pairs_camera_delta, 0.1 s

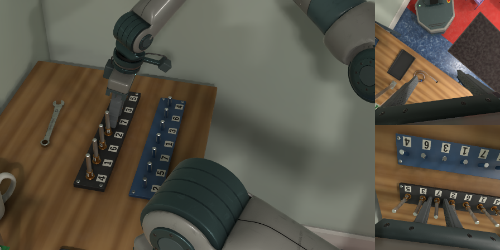R -183 -22 1216, -27 68 68, -17 66 -73, 36. L -8 262 566, -6 74 67, 58 57 -58, 128. Camera 842, 6 -74 -67

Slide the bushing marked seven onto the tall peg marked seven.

R: position x=+0 y=-11 z=-9 rotation rx=+0.0 ry=-0.1 rz=+0.0 | L: position x=+0 y=+0 z=+0 rotation rx=+0.0 ry=+0.0 rz=+0.1
